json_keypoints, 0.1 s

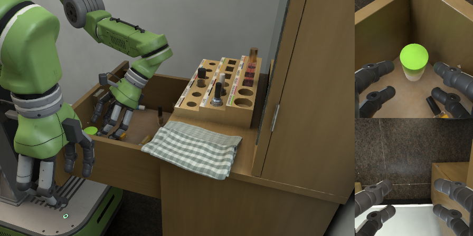R 451 -363 207, 0 0 -100, 0 100 0, 50, tips 18 -33 147, 18 33 147, -18 33 147, -18 -33 147. L 348 -88 100, -45 -46 -76, -71 71 -1, 47, tips 18 31 147, 18 -32 147, -18 -32 147, -18 31 146. Base. Camera 725 -613 564, -24 78 -57, 95 30 1
{"right": {"points": [451.8, -362.6, 326.7, 451.4, -397.6, 206.8, 451.4, -327.7, 206.7], "thumb": [18.4, -33.2, 146.6], "index": [18.4, 32.7, 146.8], "middle": [-18.4, 32.7, 146.8], "ring": [-18.4, -32.7, 146.8]}, "left": {"points": [402.4, -32.7, 191.7, 324.4, -64.4, 99.8, 371.6, -111.5, 100.2], "thumb": [18.2, 31.1, 146.6], "index": [18.4, -31.6, 147.0], "middle": [-18.4, -31.7, 146.6], "ring": [-18.4, 31.5, 146.4]}, "base": [0.0, 0.0, 0.000]}

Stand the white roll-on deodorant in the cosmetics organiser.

{"right": {"points": [451.8, -362.6, 326.7, 451.5, -397.9, 206.8, 451.5, -327.5, 206.7], "thumb": [18.4, -33.9, 146.2], "index": [18.4, 33.1, 146.9], "middle": [-18.4, 33.1, 146.9], "ring": [-18.4, -33.0, 146.9]}, "left": {"points": [400.1, -35.2, 188.0, 322.3, -67.1, 96.2, 369.4, -114.0, 96.6], "thumb": [18.1, 30.7, 146.5], "index": [18.4, -30.8, 146.9], "middle": [-18.4, -31.8, 146.5], "ring": [-18.4, 30.7, 146.7]}, "base": [-0.1, 0.1, 0.000]}
